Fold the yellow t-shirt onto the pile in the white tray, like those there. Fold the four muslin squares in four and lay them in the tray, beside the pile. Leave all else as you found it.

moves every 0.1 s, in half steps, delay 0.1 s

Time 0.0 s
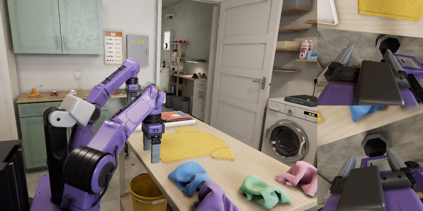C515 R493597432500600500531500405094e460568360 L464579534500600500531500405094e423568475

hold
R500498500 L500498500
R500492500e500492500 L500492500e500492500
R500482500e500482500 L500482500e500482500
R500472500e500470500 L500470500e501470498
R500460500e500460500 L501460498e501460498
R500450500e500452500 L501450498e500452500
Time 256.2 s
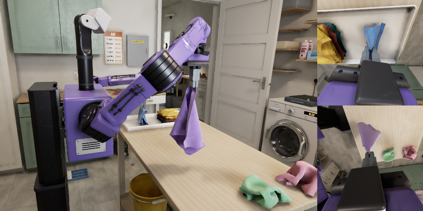C515 R534537466499600500592501539002e500516398 L475602615501600500401501487011e391556607

L518470460496548499500
L520476454496548499500
L522478448497550497500
L523482445497550497500
L524484443497550497500
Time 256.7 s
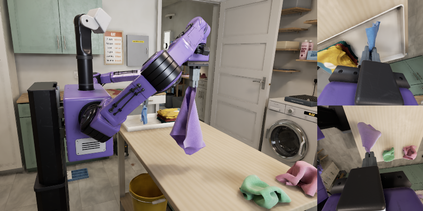C515 R534537466499600500592501539002e500516398 L479595606501600498403502524010e396551607

L523488445497548497500
L525492445495548496500
L524498443494548494500
L525504439492548493500
L525508434491548490500
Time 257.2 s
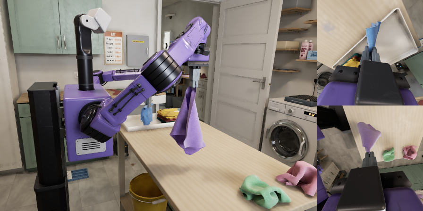C515 R534537466499600500592501539002e500516398 L484593595503600494416505555010e400547606

L525512433489546488500
L523516434489546488500
L521518439487546487500
L517522451487546487500
L512526464486544487500
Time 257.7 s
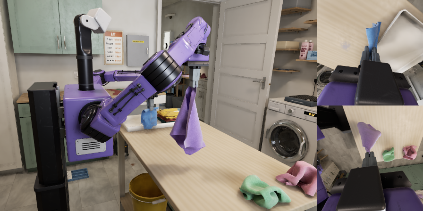C515 R534537466499600500592501539002e500516398 L488596583507599487437514576010e403547606

L508532475484536486500
L505538485480526485500
L503538491482518485500
L501532496483512488500
L501520498490508492500
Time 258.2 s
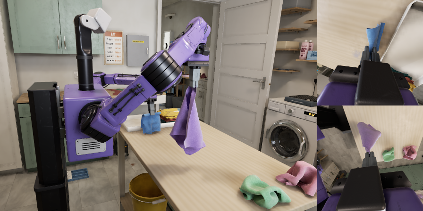C515 R534537466499600500592501539002e500516398 L490603577512595472459530586010e401552607

hold
hold
hold
hold
L496504505496500499500
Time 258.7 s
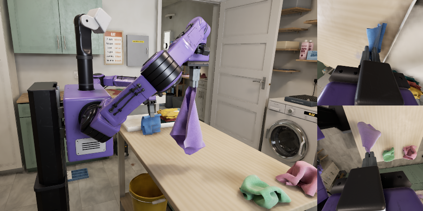C515 R534537466499600500592501539002e500516398 L490605577514594469462534586010e400553607

L493510514492500497500
L487516525487500495500
L484520535483500494500
L480522540482500492500
L479522543482500492500
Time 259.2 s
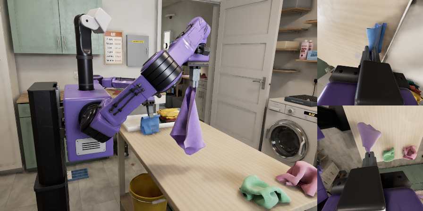C515 R534537466499600500592501539002e500516398 L488608582517591461464542583010e395557607

L478522545482500492500
L480520546484500492500
L480520546485500495500
L480520546487500495500
L477520547489500496500
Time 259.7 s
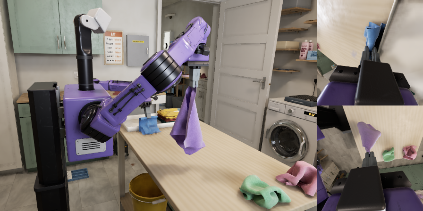C515 R534537466499600500592501539002e500516398 L484612591521585451466553578010e390561607

L479520548
L479520550494500498500
L479520548496500499500
L477522547
L477524547
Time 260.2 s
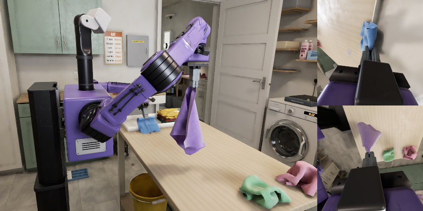C515 R534537466499600500592501539002e500516398 L480616601522582447467557575010e388563606

L477526549502500501500
L479526550506500502500
L479526548513500505500
L479526548518500508500
L479526548522500510500
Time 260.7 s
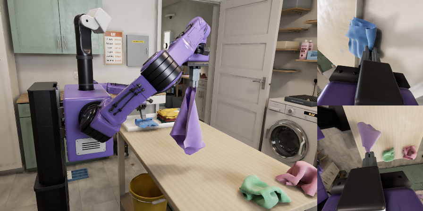C515 R534537466499600500592501539002e500516398 L476621610521584450466554577010e387563606

L479526548526500511500
L481524542528500512500
L483522537528500512500
L486516527522500510500
L491512520518500508500
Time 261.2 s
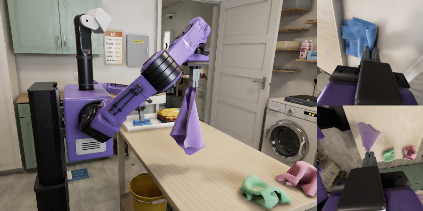C515 R534537466499600500592501539002e500516398 L472626618515593466463537585010e387563606

L494506513
L497504508
hold
hold
hold
L498500506511500504514
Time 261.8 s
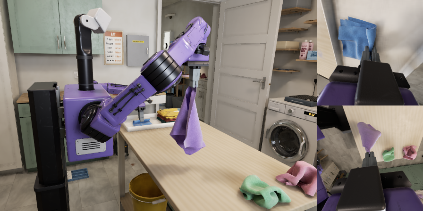C515 R534537466499600500592501539002e500516398 L471627621512595471462531587010e387563606

L496500511523500508528
L494498517530500510500
L494494519533498514500
L493488514535498514500
L496486511533500515500
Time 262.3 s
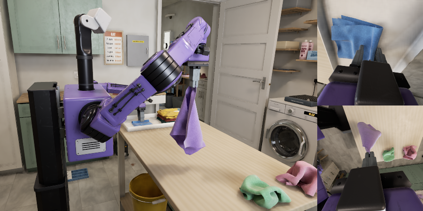C515 R534537466499600500592501539002e500516398 L470627623505599489460512591038e387563606

L496486511524500510500
L495490513514500507503
L492496516
L490504518
L488510521500500500500
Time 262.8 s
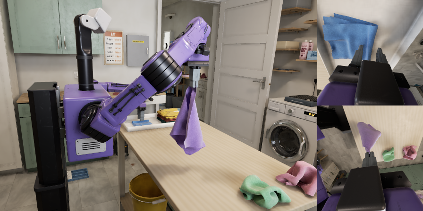C515 R534537466499600500592501539002e500516398 L469625626500600500460500592041e388562606

L488514521
L490516522
L491516520
L492514516
L494510513
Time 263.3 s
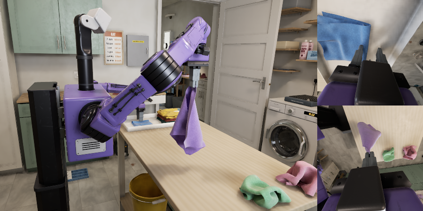C515 R534537466499600500592501539002e500516398 L467628630500600500460500592041e387563606

L497508508
L498504506
L499494502
L500482500
L501466496
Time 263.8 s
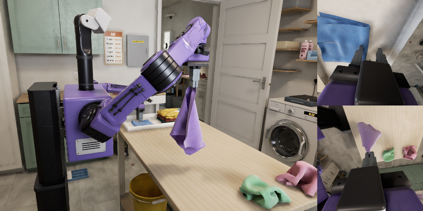C515 R534537466499600500592501539002e500516398 L467628632500600500460500591041e387563606

L503454491
L509446480
L511446474
L510458478
hold
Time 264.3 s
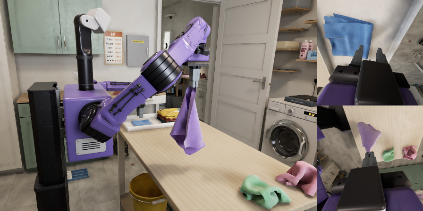C515 R534537466499600500592501539002e500516398 L468618628500600500460500592041e387562606

hold
hold
hold
hold
R500500500500506500500 L501490498498496499500
R499500502500516500500 L502480494496490499500
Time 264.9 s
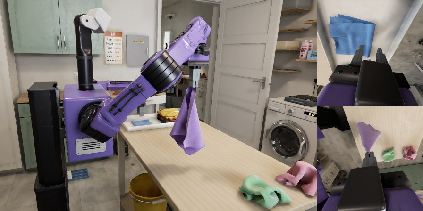C515 R534537466499600500592501539002e500516398 L468617628500600500460500591041e387562606

R501498504500528500500 L506464489492482497500
R500496506501540498500 L508454482490476499500
R500494506501546498500 L512446472488472498500
R501494509501548498500e488484511 L517444463488470498500
R501494509500550500500e489484513 L520442454486468497500
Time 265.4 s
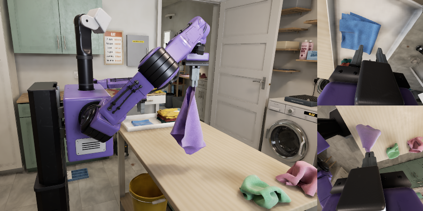C515 R534536468500600500599500514002e497513399 L470608624502600494446506584041e388561606

R502494511500550500500e488484515 L524444449486468497500
R502494511500550500500e487482514 L524446447484468499500
R503494510500548500500e487482514 L523450446481466500497
R501494509500546500500e487484513 L523454446477464500500
R501494509500546500500 L525456445472462501500
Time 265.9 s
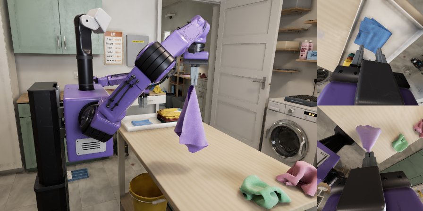C515 R535535470500600500599500483002e495510401 L474599614505599485430514570038e390558606

R503494510500544500500 L526458441470462500500
R505494510500544500500 L530458436468462502500
R506494508500544500500 L533458429468462502500
R506494508500546500500 L537458424468462502500
R506494508501546498500 L539460418468460502500e512496502
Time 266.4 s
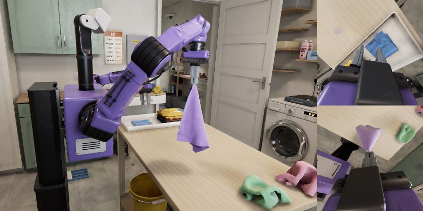C515 R535534472500600500587500451002e492506405 L481589600512593465413526541038e393554607

R505494510500544500500 L540462414468460502497
R505494510500544500500 L541466412468460502500
R505494510500544500500e492490518 L541470411468462502500
R505496510500546500500 L541476412468462500500
R505496510500546500500 L541482412468462500500
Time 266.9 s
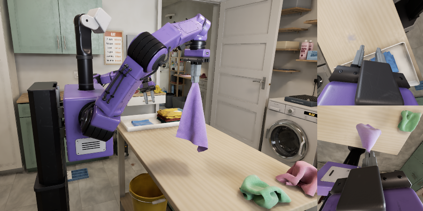C515 R537533474500600500568500427002e489503409 L489583583522584451405530510035e395554607

R505496510500546500500 L540490414468466502500
R505496510501546498500 L539494416465472503500
R503496510501548498500 L539498416465478505500
R506498508500550500500 L540500414463482504497
R506496508500550500500 L540500414463484504497
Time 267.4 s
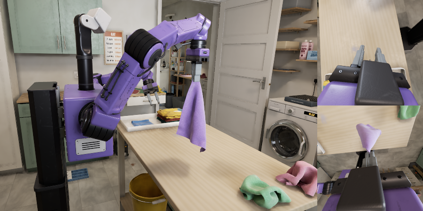C515 R537533476500600500540500409002e486501413 L497581566531572438405527484032e397553607

R505496510500550500500e489492520 L541502412463484504500
R503496510500550500500e489494520 L541500412463484504500
R503498510500550500500 L541500411463484504500
R503498510500550500500 L541500411463484504500
R503498510500550500500 L542500409463484504500
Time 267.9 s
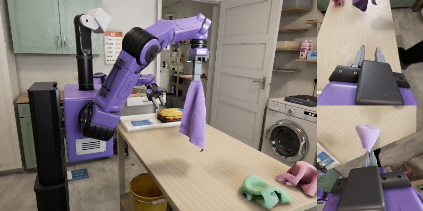C515 R538532477500600500507500400002e484499418 L505581548536555425407517468032e404552607

R503498510500550500500 L542502409463484504500
R504498508503548499500 L543500407463484504500
R504498508501544498500 L540502414465484503500
R504498508500540500500 L535500423470486502500
R502498505500532500500 L527500440477488500500
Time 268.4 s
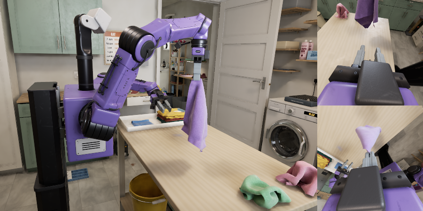C515 R539532479500600500474500403002e481498422 L513581530542537417410504456032e413552607

R502498505500524500500 L520500454483492500500
L512500472489494501500
R500500500500508500500 L505502485
hold
hold
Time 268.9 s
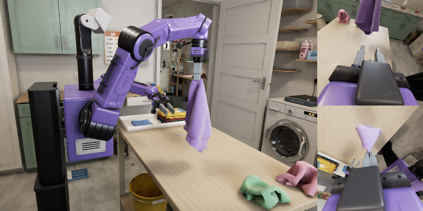C515 R539532480500600500464500407002e480497424 L516581524545531416412499452032e416553606

hold
hold
R500498500
hold
hold
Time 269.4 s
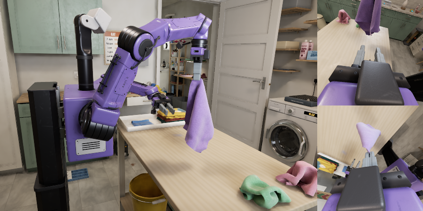C515 R539532480500600500464500407002e480497424 L516581524545531416412500452032e416553606

hold
hold
hold
hold
hold
hold
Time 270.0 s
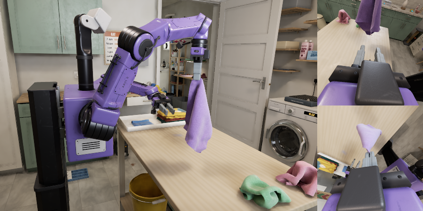C515 R539532480500600500464500407002e480497424 L516581524545531417412500452032e416553606

hold
hold
hold
hold
hold
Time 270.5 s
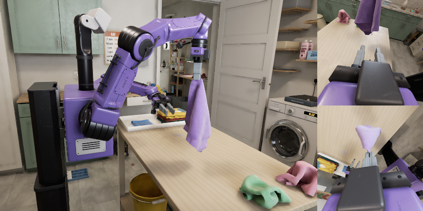C515 R539532480500600500464500407002e480497424 L516581524545531417412500452032e416553606

hold
hold
hold
hold
hold
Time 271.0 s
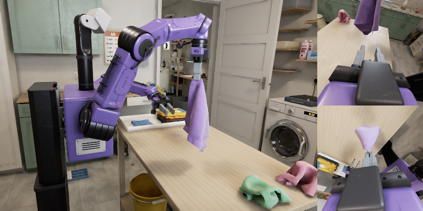C515 R539532480500600500464500407002e480497424 L516581524545531417412500452032e416553606

hold
hold
hold
hold
hold
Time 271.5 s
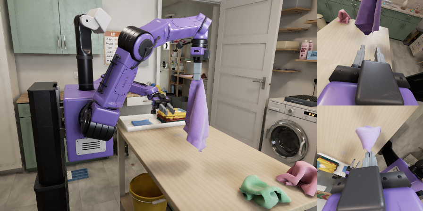C515 R539532480500600500464500407002e480497424 L516581524545531417412500452032e416553606

hold
hold
hold
hold
hold
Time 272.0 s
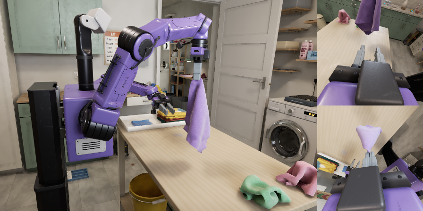C515 R539532480500600500464500407002e480497424 L516581524545531417412500452032e416553606

hold
hold
hold
hold
hold
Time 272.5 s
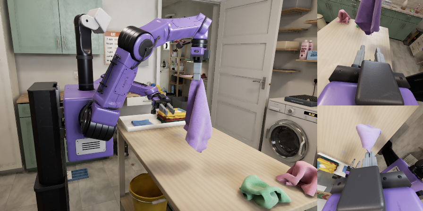C515 R539532480500600500464500407002e480497424 L516581524545531417412500452032e416553606

hold
hold
hold
L506500487
L514502473
L525506452499500497500
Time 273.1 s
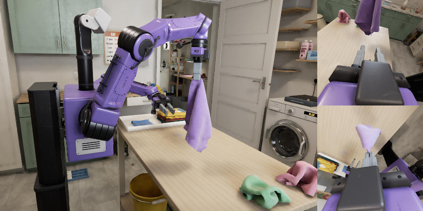C515 R539531480500600500464500407002e480497424 L517581523546531416412500452032e418552606

L532510437
L536512426
L537512422
L538514420498500499500
L540516421
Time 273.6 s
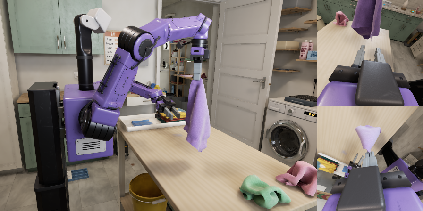C515 R539532480500600500464500407002e480497424 L524584509546530416412500452032e431552602

L540518421499500497500
L541520423
L537520430
L532518439
L525516452
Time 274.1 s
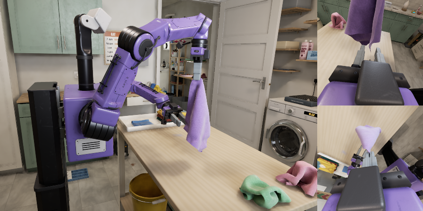C515 R540532480500600500464500407002e480497424 L532588494546529416412501453032e445553595

L519514464
L512510479
hold
hold
hold
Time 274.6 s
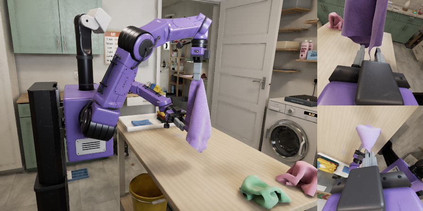C515 R539532480500600500464500407002e480497424 L534590489546529416412501452032e450554592

hold
hold
L500498500500500500468
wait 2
L500500500
hold
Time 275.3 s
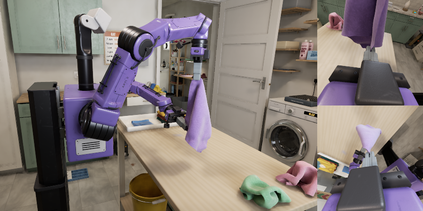C515 R539532480500600500464500407002e480497424 L534589489546529416412501452002e450554592

hold
hold
R499502497505504504500 L496498505503500503500
R497506497511510506500 L492496510507500504500
R494510494517516512500e508504465 L485490520514502509500
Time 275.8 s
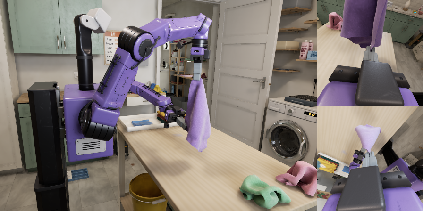C515 R539532480499600501463501407002e480497424 L534589490546530416412501452002e450554592

R492514491523522514500 L480486527520502511500
R489516490526524517500 L474482531525502513500
R489518490530526519500 L473482535527502514500
R486520491529528520500 L469478540526502515500
R486520491529528520500 L468478544526502515500
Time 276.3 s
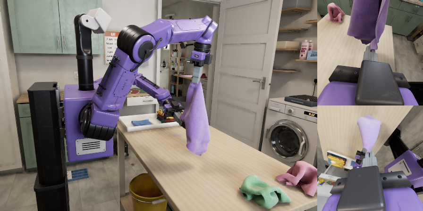C515 R538535478491598518449511415002e481498415 L530586496542544421412501453002e446539591

R486520493529528520500 L465476545526502515500
R484520492529526520500 L464474545526504515500
R484520492528524522500 L464474543526504515500
R483520494530520525500e511526430 L464472543529504514500
R482520498531516527500e523538426 L464472543529504514500
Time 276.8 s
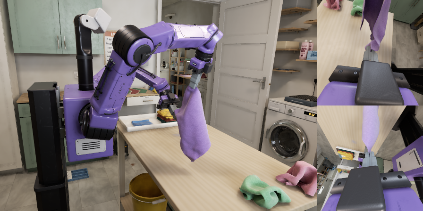C515 R535539477482590539432517429002e480500403 L523581504535561429411500455002e437524587

R480520502531514527500e529548421 L462470544531504515500
R477520505531514527500e530554424 L458468547531504515500
R476520509531514527500e528560425 L456466548531504515500e457458479
R473522510531514527500e527566427 L455464550531502515500
R473522512530514529500e524570430 L455464550531504515500
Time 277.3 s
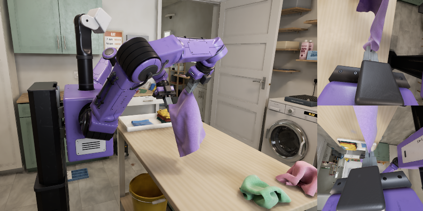C515 R530543477471575559422518440002e485508389 L515575513527577443410500457002e428513583

R470522513530514529500e521574431 L455464550531504515500
R470520513530516529500e520578435 L456466548531504515500
R470520513533514528500e518584436 L455468544531504515500
R470520513533514528500e514586441 L456470542531504515500e474480483
R466522514533510528500e512588447 L452472543531502515500e477490492
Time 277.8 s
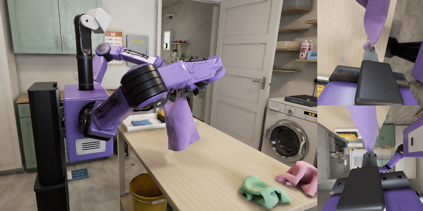C515 R524548480465554576414513451002e490523375 L506568523519590460409500459002e420507579

R463524517533508528500e509582456 L449472544531502515500e478496501
R459524520533506526500e506576464 L446474545531500515500e477498505
R455524520535504527500 L445474544531500515500e480500504
R452524522535504527500 L445476543531500515500e484500505
R452524522535502527500 L447478537531502515500e486500504
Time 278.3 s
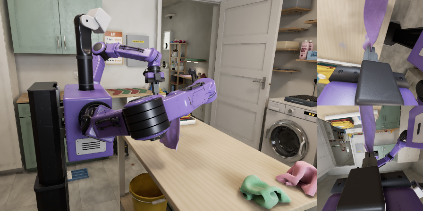C515 R516553484461528588410507458002e491539366 L496563532509597479409500459002e415505578

R456522523532502524500 L451480532529502514500e492502504
R461520522526502522500 L457484526525502513500e496504505
R468516519521502518500 L466490520522500510500e501504504
R476510513516502514500 L474494514516500508500e502504505
R485506507
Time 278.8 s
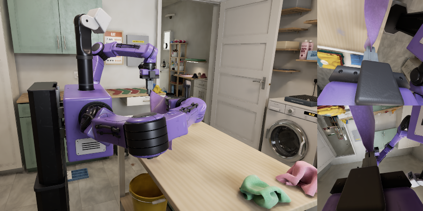C515 R508557489460503592408500460002e492549363 L486559538501600498409500460002e413506580

L492498504
hold
hold
hold
hold
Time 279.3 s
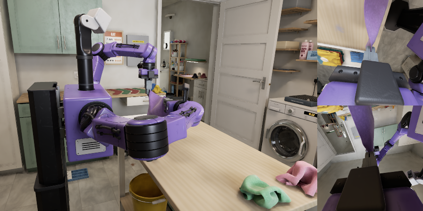C515 R507557489460500592408500460002e492550363 L486559538500600500408500460002e413506580

R500500500
hold
hold
hold
hold
